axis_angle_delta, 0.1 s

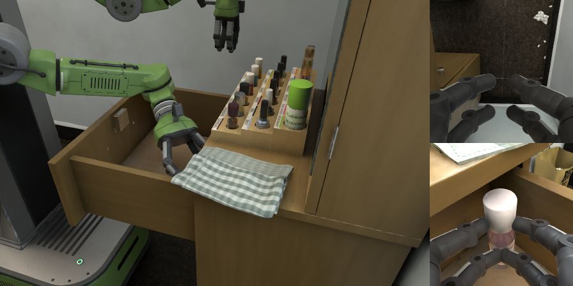R 523 -114 99, 60 -62 -50, -72 -70 0, 20, tips 19 -18 147, 18 18 147, -18 4 146, -18 -6 146. L 451 372 211, 0 0 -100, -1 100 0, 12, tips 18 14 147, 18 -14 146, -18 -14 146, -18 14 147. Base. Camera 725 -613 564, -24 78 -57, 95 30 1

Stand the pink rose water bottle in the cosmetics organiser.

right position: -2.4 1.2 0.0; rotation: -0.01 0.01 -1.00 2.8; gripper: 0.6; thumb: 0.0 1.8 -0.7; index: 0.0 -2.5 -1.2; middle: 0.0 -2.3 -1.3; ring: 0.0 2.3 -1.3
left position: 0.0 0.0 0.0; gripper: 1.1; thumb: 0.0 0.0 0.0; index: 0.0 0.0 0.0; middle: 0.0 0.0 0.0; ring: 0.0 0.0 0.0
base: 0.0 0.0 0.0
